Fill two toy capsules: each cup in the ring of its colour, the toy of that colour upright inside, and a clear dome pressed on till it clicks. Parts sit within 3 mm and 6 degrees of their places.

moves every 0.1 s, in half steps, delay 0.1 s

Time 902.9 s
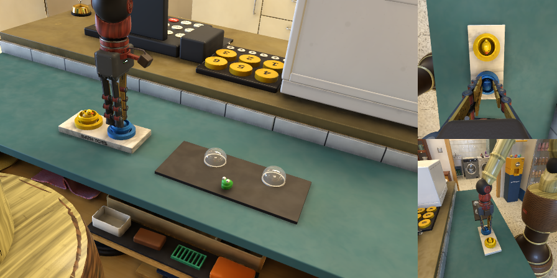C532 R452623462500600500533500594028e443471397

hold
hold
R505478496
R512460492500500500540
R533450486502500499540
R557454476500500500540
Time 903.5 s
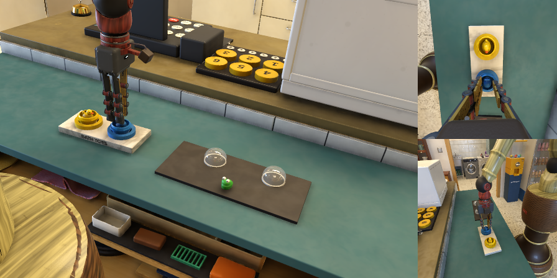C532 R453619462500600500533500594028e444469394

R579466470500500500540
R592484466500500500537
R595496462
R595498462
R595496462
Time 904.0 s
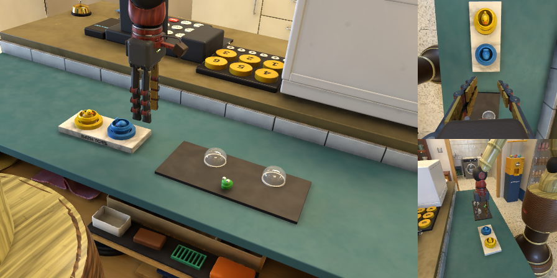C532 R476612453500600501533499595061e457464387

R596496464
R598498463
R595500462
R585506465
R575512470
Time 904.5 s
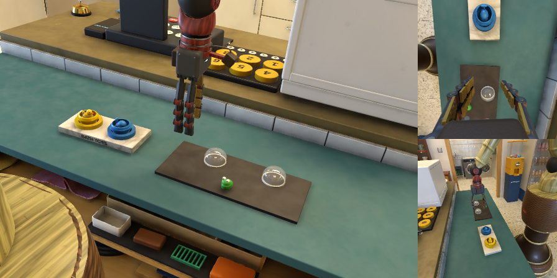C532 R502613445499600501533499595069e470466382

R555518480
R535524485
R518524491499500498500
R509520496
R503514496
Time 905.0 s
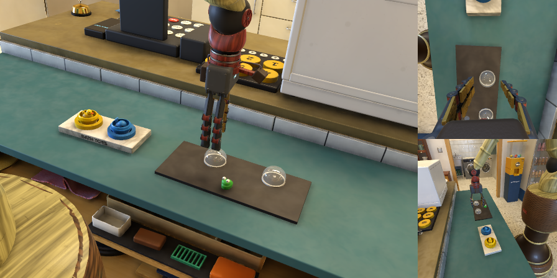C532 R514619441500600500532500595069e476470384

R501508497
hold
hold
hold
R498516496
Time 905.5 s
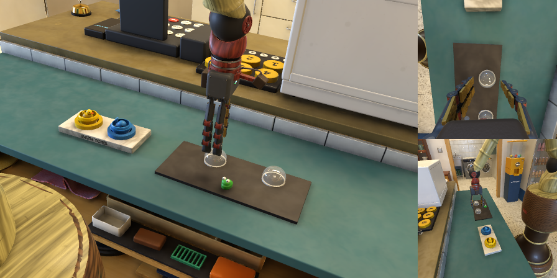C532 R514621441500600500533500595069e476471384

R500534496
R501542497
R503534501
R499526498
R498518496500500500482
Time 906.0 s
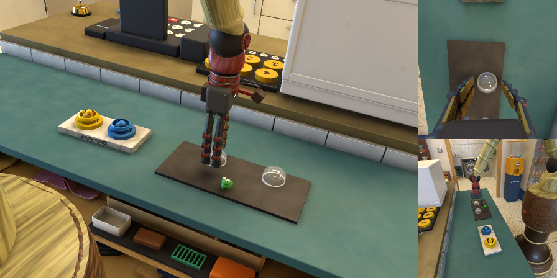C532 R514631441500600500533500595069e479477388

R498508496
R499504498
hold
hold
hold
